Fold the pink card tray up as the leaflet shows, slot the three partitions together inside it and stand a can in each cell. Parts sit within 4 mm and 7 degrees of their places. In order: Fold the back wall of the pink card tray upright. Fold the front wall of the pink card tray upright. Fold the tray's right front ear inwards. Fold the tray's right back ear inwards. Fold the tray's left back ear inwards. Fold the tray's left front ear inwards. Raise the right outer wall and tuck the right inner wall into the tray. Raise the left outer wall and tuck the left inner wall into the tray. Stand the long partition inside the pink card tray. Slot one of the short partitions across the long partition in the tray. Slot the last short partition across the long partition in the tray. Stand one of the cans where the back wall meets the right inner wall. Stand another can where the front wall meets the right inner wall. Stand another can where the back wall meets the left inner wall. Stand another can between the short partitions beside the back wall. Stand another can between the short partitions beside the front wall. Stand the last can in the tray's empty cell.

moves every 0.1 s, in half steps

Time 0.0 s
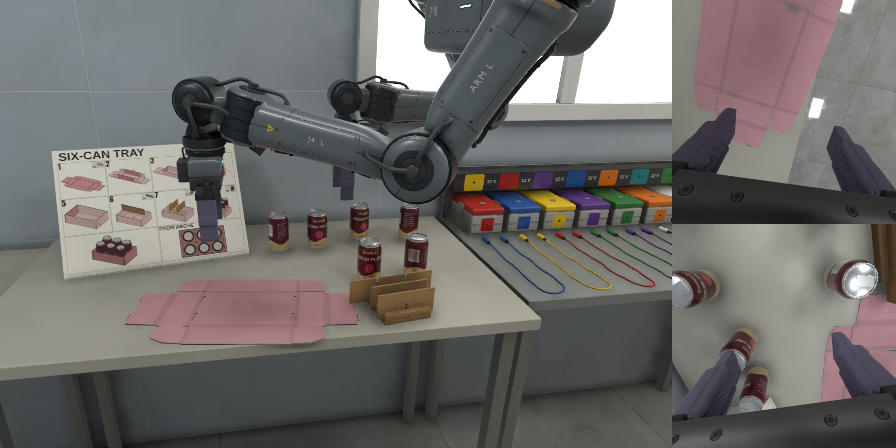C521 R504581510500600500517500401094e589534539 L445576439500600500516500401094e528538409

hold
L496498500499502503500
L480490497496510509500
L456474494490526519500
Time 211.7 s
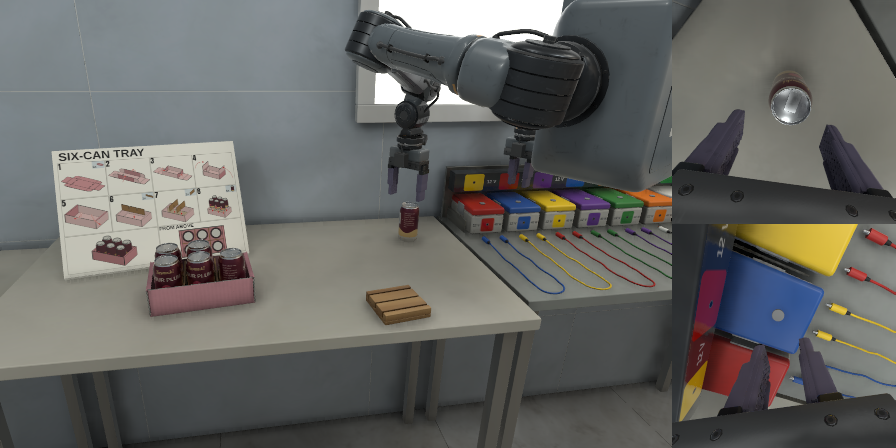C521 R632593570500600500565500424032e700499572 L549595548500600500573500432078e517499486

L531498517
hold
L498500500
hold
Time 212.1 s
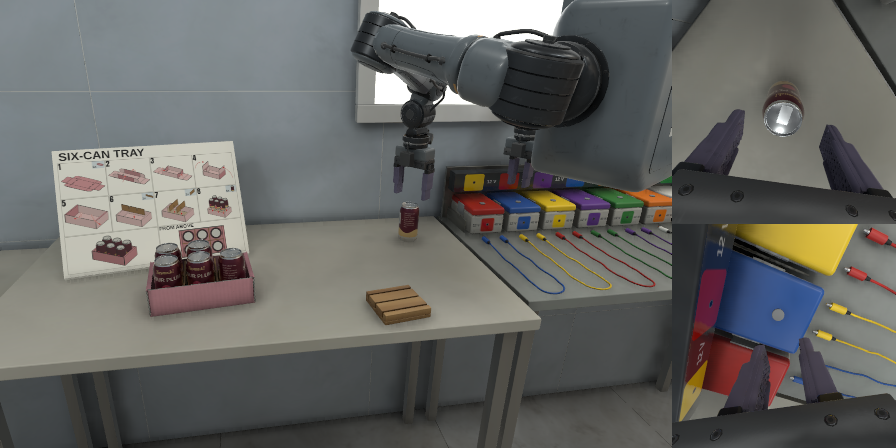C521 R632593570500600500565500424032e700499572 L551595549500600500573500431078e520499488

L500504500
L498526500
L494548498
L496554496
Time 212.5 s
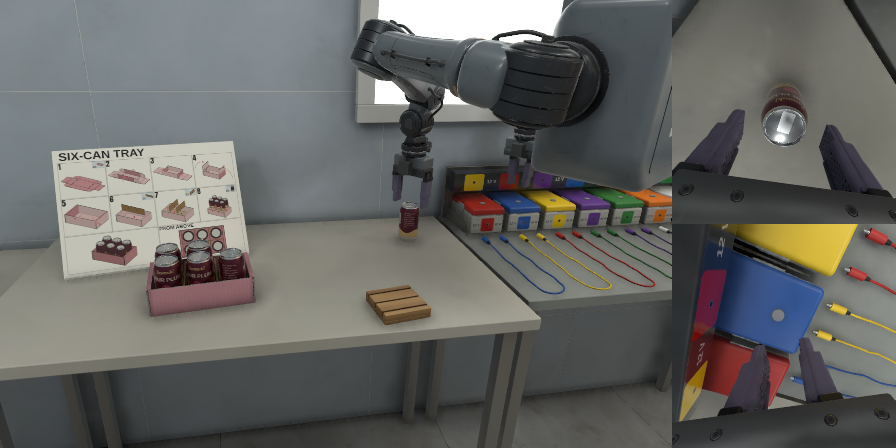C521 R632593570500600500565500424032e700499572 L551602549500600500573500431078e520502488

L500550498
L500538500
L500522502500500500466
L500510500
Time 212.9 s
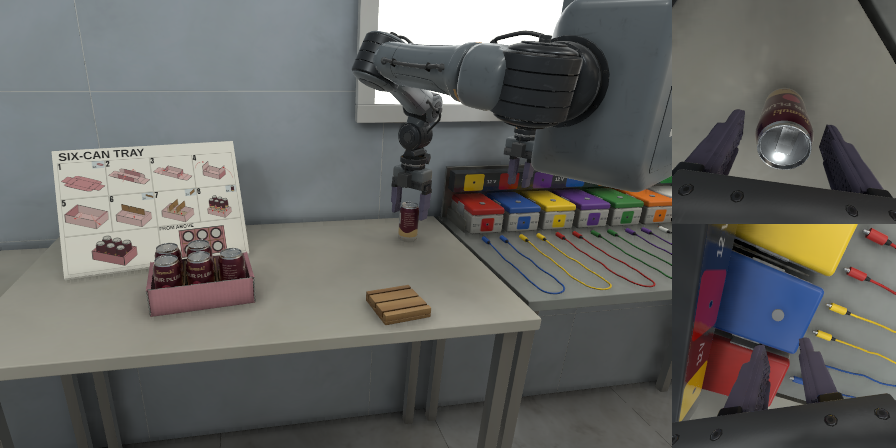C521 R632593570500600500565500424032e700499572 L551609549500600500573500431078e521507489

L500504500
L500502500
hold
hold
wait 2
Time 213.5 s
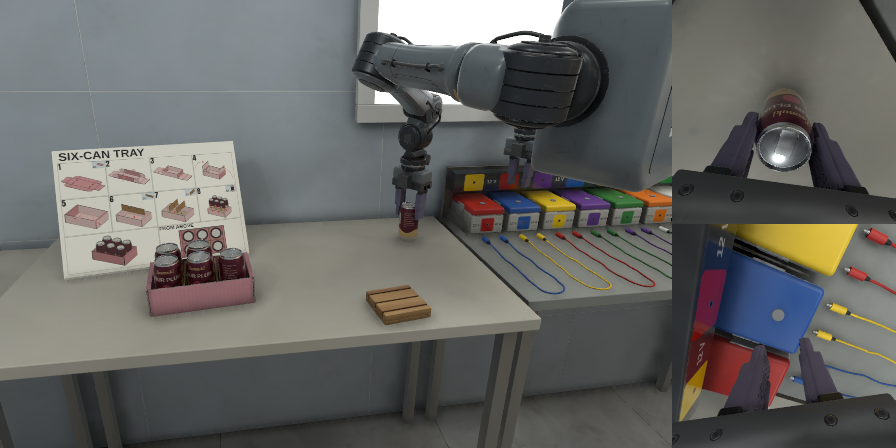C521 R632593570500600500565500424032e700499572 L551609549500600500573500431052e521508489

L480484489
L459468474500498500500
L433464462500494500500
L420470451500494500500
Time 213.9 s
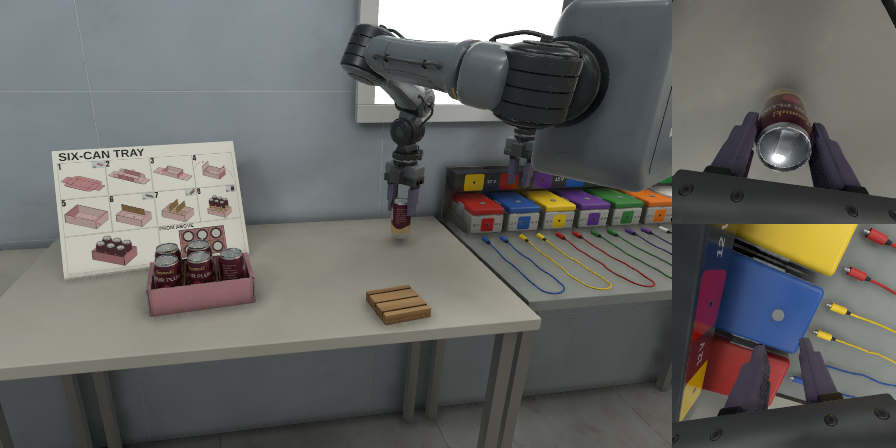C521 R632593570500600500565500424032e701499572 L542604544500600500574501433052e513504483

L412474447500494500500
L412476447498494500500
L412476447498494500500
L410476447500494500500
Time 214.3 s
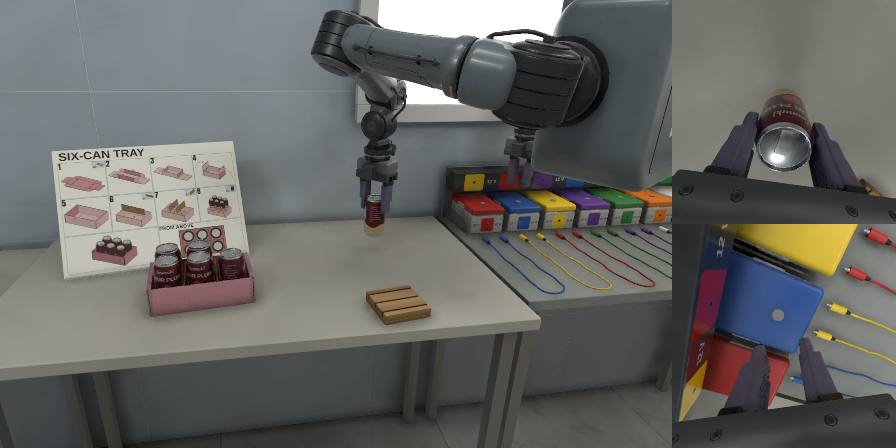C521 R632593570500600500565500424032e701499572 L525599533500600500577500436052e500499469

L410476445500494500500
L412476445500494500500
L412474447500494500500
L410476447500494500500e474480435
